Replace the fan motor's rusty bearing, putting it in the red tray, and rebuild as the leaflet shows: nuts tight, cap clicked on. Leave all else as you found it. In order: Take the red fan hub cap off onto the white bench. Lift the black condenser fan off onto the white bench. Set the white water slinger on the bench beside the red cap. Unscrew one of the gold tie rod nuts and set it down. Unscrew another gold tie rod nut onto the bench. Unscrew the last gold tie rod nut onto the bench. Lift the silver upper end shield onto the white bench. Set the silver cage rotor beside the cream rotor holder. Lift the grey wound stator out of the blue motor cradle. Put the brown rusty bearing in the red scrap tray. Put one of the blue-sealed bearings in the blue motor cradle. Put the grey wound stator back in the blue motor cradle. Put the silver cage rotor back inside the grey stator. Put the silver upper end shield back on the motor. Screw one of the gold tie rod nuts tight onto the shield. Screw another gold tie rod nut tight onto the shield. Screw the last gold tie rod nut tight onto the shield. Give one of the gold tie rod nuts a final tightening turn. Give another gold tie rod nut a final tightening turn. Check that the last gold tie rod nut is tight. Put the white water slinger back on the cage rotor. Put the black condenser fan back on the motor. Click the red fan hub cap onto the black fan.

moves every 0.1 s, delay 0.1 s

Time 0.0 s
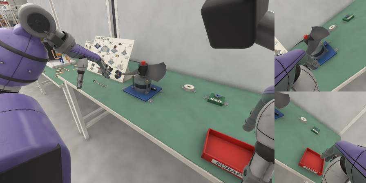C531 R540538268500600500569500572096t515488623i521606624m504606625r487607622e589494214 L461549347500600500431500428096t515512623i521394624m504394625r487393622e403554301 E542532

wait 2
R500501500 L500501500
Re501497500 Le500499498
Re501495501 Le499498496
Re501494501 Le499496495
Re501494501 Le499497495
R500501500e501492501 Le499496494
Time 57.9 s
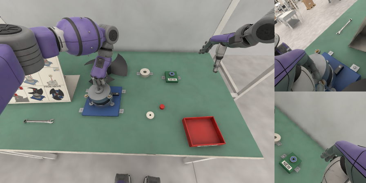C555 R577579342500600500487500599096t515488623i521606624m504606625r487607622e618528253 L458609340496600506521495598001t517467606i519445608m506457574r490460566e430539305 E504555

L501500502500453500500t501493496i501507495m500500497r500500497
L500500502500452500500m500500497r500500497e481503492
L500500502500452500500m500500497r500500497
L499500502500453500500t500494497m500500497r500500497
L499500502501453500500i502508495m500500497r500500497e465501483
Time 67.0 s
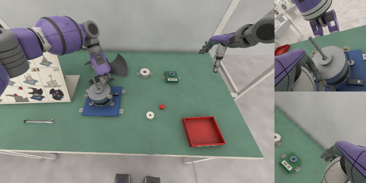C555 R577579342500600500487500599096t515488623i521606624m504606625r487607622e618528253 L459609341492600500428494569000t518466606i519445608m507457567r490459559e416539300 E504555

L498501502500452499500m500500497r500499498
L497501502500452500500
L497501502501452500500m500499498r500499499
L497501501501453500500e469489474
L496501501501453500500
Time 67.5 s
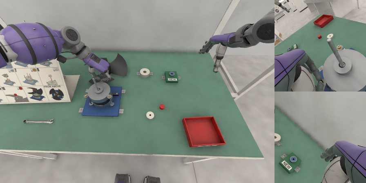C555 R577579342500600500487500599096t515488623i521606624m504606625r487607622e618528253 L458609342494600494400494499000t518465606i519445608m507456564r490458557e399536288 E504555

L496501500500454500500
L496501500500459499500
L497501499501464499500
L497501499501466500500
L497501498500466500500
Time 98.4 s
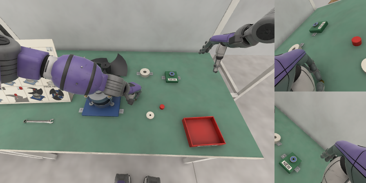C555 R577579342500600500487500599096t515488623i521606624m504606625r487607622e619528253 L498631325501600492439494421000t518465606i519445608m507455566r490458558e420541301 E504555

hold
hold
hold
Lt500499499i500502499
Lt500499500i500501500
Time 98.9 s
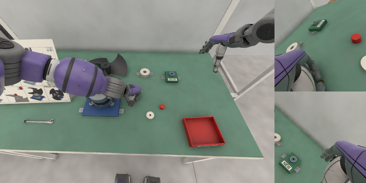C555 R577579342500600500487500599096t515488623i521606624m504606625r487607622e618528253 L498632325501600492439494421000t518465606i519445608m507455566r490458558e420542300 E504555

Lt500501500i500499500
Lt500502500i500498500
Lt500503500i500497500
Lt500502500i499495500m500501503r500501503
Lt500499500m500501505r500501505
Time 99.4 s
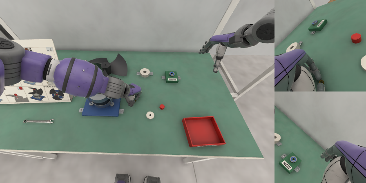C555 R577579342500600500487500599096t515488623i521606624m504606625r487607622e619528253 L498632325501600492439494421004t518468606i519442608m507456567r490458559e420542300 E504555

Lm500500506r500501505
Lm500500505r500501504
Lm500500502r500501503
Lm500500502
hold
hold
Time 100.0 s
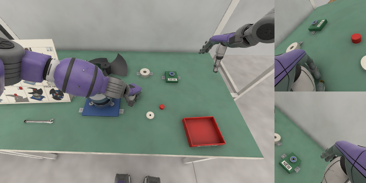C555 R577579342500600500487500599096t515488623i521606624m504606625r487607622e619528253 L498632325501600492439494421004t518467606i518439608m507457574r490460566e420542300 E504555

L500492500t500502501i500498500
L500483500
L500470500
L500460500500501500500e493470501
L500449500e492461500
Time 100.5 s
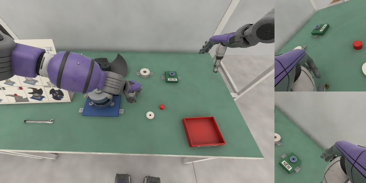C555 R577579342500600500487500599096t515488623i521606624m504606625r487607622e619528253 L498618325501600493439495421007t518468607i518437608m507456574r490460566e417534301 E504555

L499446500e492459498
L499442500500502500500e491456495
L497442499500505500500
L492447498499513500500
L487454497499520501500
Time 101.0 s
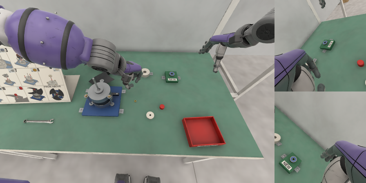C555 R577579342500600500487500599096t515488623i521606624m504606625r487607622e618528253 L497592325500600493432495427007t518468607i518437608m507456574r490460566e411512297 E504555

L484467497499526501500
L482478498499529500500e481493484
L482488498500531499500e477518487
L480495497500533500500e480529491
L477498496499536500500
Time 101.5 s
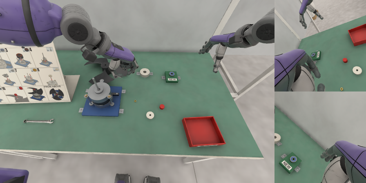C555 R577579342500600500487500599096t515488623i521606624m504606625r487607622e619528253 L487581323496600494405495470007t518468607i518437608m507456574r490460566e401512289 E504555

L476500496499539500500
L475500495500540500500
L475501495500540500500
L474501495500541500500e507506507
L475501495499541501500e510502509
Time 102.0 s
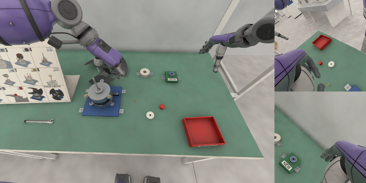C555 R577579342500600500487500599096t515488623i521606624m504606625r487607622e619528253 L473581320494600498411495546007t518468607i518437608m507456574r490460566e400520290 E504555

L475501496500540501500e510501509
L474501495500541501500e510502509
L474501495500541501500e510500508
L474501495500541502500e510497507
L474502495500541502500e508494506
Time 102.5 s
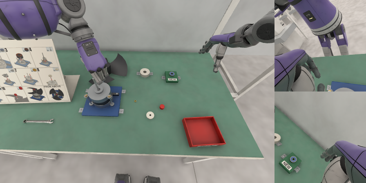C555 R577579342500600500487500599096t515488623i521606624m504606625r487607622e619528253 L461581318494600503459495591007t518468607i518437608m507456574r490460566e404520293 E504555

L474503496500540502500e505495504
L474507496500540502500e503499502
L476517496501536501500e501504501
L479530497500531501500e500509501
L486538498500521502500
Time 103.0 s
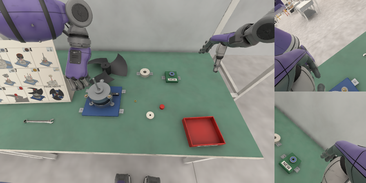C555 R577579342500600500487500599096t515488623i521606624m504606625r487607622e619528253 L448589316497600506527495596007t518468607i518437608m507456574r490460566e405521294 E504555

L493535499501512501500
L497529499
L498518500
L499508500
hold
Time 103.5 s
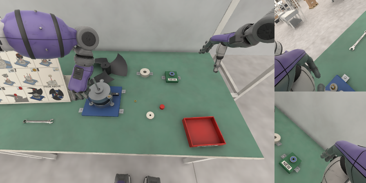C555 R577579342500600500487500599096t515488623i521606624m504606625r487607622e619528253 L446600316497600507533495594007t518468607i518437608m507456574r490460566e406526294 E504555

hold
L499505501500503500500
L497509503500506500500
L495513504500508500500
L494515505500508500500
L495514503500507500500
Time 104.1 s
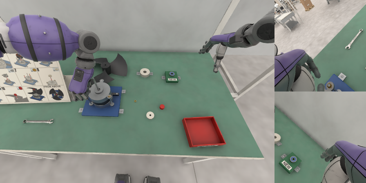C555 R577579342500600500487500599096t515488623i521606624m504606625r487607622e619528253 L445605317498600507543495590007t518468607i518437608m507456574r490460566e407528295 E504555

L497511502500505500500
L499509501
L500507500
L500504500
hold
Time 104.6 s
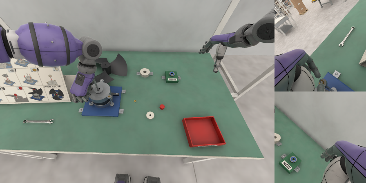C555 R577579342500600500487500599096t515488623i521606624m504606625r487607622e619528253 L444609318498600507547495588007t518468607i518437608m507456574r490460566e408530295 E504555

hold
Lt499497500i500503500
Lt499494499i500505500
L500500500500499500500t500495499i501505500
Li500505500
Lt500503500i500505500
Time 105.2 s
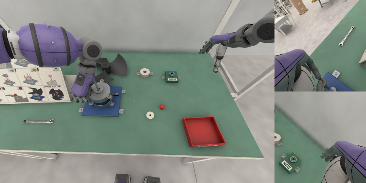C555 R577579342500600500487500599096t515488623i521606624m504606625r487607622e618528253 L444609318498600507546495589000t517464607i519443608m507456574r490460566e408530295 E504555

L499501499500498500500i500505500e501497500
L500501500500492500500t500500499i500502499
L501500501500483500500t501496498i501502498m500500498r500500498
L501501502500471500500i501503497m500500497r500500497
L501500502500460500500t501495498i501505497m500500497r500500497
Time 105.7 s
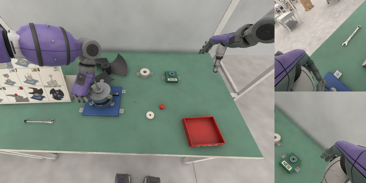C555 R577580342500600500487500599096t515488623i521606624m504606625r487607622e618528253 L444610318496600506523495597000t517465606i519445608m507456572r490460564e407531295 E504555

L501500502500455500500t501494498i501506497m500500497r500500497e486502490
L500500502500453500500i501507497m500500497r500500497
L500500502500453500500t500493497i501508496m500500497r500500497
L499500502500454500500m500500497r500499497e479500480
L499500502500454500500t501492496i502508495m500500497
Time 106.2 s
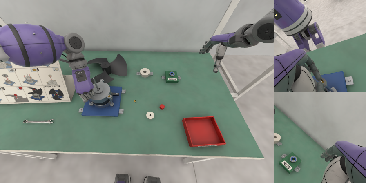C555 R577579342500600500487500599096t515488623i521606624m504606625r487607622e618528253 L444609319492600502451495587000t517465606i519445608m507456568r490460559e398532287 E504555

L499500502501453500500
L499501502501453499500m500500497r500499498
L498501501500453499500e477496470
L498500501500453500500
L498500500500453500500m500499499r499499499
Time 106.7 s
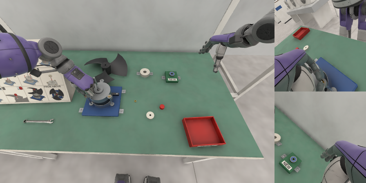C555 R577579342500600500487500599096t515488623i521606624m504606625r487607622e618528253 L444609320493600495401494514000t518465606i520445608m507456564r490458556e386531274 E504555

L497500500501453500500
L497501500500454500500
L498501499500459500500
L498501499501462499500
L499501498501463499500
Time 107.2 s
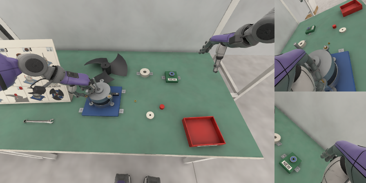C555 R577579342500600500487500599096t515488623i521606624m504606625r487607622e618528253 L443609320498600492417494445000t518465606i520445608m507455563r489457556e379530260 E504555

L499501498500465500500
L499501498500464500500
L499501498500462500500
L499500498500458500500
L500500498501456500500e506505515
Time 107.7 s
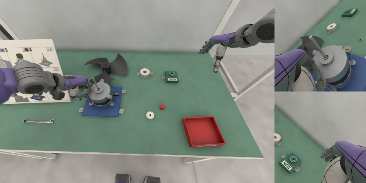C555 R577579342500600500487500599096t515488623i521606624m504606625r487607622e618528253 L442609320504600492469494405000t518465606i520445608m507455563r489457556e378531258 E504555

L500500498501454501500
L500500498500454501500
L500500498500454500500
L501500498500453500500
L501500499500454501500e525511537
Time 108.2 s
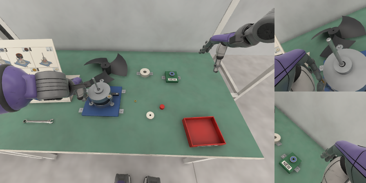C555 R577579342500600500487500599096t515488623i521606624m504606625r487607622e619528253 L442609319509600499557494418000t518465606i520445608m507455563r489457556e385536272 E504555

L501500499500454501500
L502500499500454501500
L502500499499458501500
L502500499499466501500e519508518
L501500500500479501500
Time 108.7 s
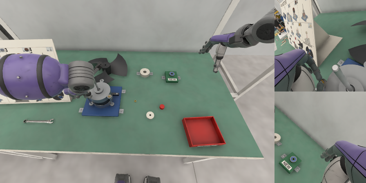C555 R577579342500600500487500599096t515488623i521606624m504606625r487607622e618528253 L443609318507600504598494479000t518465606i520445608m507455563r489457556e397542285 E504555

L501500500500491501500
hold
hold
Lt500494497i500505497
L500501501t500499499i500501499
Lt500501500i500499500
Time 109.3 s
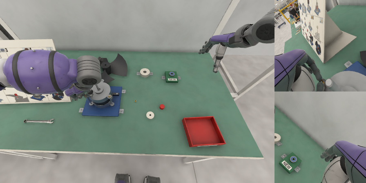C555 R577579342500600500487500599096t515488623i521606624m504606625r487607622e618528253 L443609318506600505599495487000t517465606i519445608m507455563r489457556e399543286 E504555

L499501500500504500500t500502500i500498500
L499501501500522500500t500503500i500497500
L498500502500541500500t500503500i500497500
L499499502500551500500t500503500i500495500m500500502r500501502e473484473
L499499501500553500500t501500500i499496500m500501505r500501505
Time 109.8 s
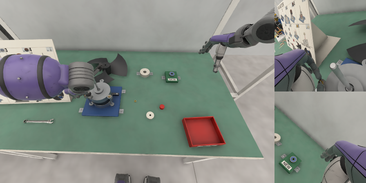C555 R577579342500600500487500599096t515488623i521606624m504606625r487607622e618528253 L442609319507600501581495441006t517469606i519441608m507455564r489457556e392539279 E504555

L500500501500553499500t500499500m500502507r501501505
L500500502500554499500i499499500m499501507r501501506
L500500502500554500500m499500505r500501505
L500500502500552500500m500499503r500501504
L501499502500548499500m500500502e489488477
